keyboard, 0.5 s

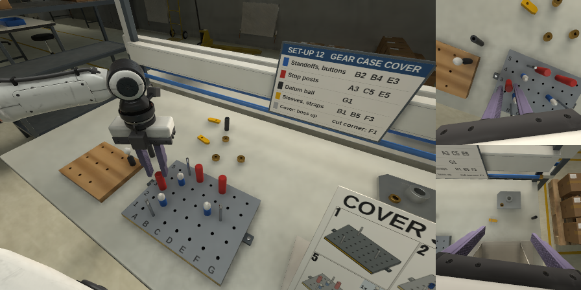R 446 191 136, 19 95 23, 77 0 -64, 128. L -167 404 339, 0 100 0, 100 0 -2, 30. Base. Camera 500, 0 67 74, 100 0 0

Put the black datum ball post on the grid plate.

L> a65 r58 w51 e5 z6
